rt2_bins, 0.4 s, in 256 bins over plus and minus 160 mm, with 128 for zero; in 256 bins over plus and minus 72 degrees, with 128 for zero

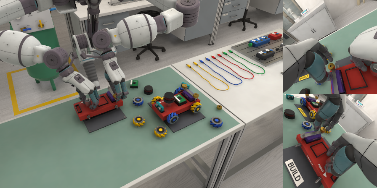R 564 -283 75, -1 0 -100, 88 48 0, 28, tips 22 35 152, 33 83 153, 9 84 154. L 610 -157 107, 4 -1 -100, -99 -15 -4, 34, tips 11 -30 152, 33 -85 154, 9 -86 154. Base. Camera 1368 -456 780, -67 38 -64, 50 86 -1

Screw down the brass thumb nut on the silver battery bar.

0 128 128 128 128 128 128 185 128 128 128 128 128 128 128 128 128 128 128 128 128 127 128 187 131 125 128 128 129 128 128 128 128 128 128 128
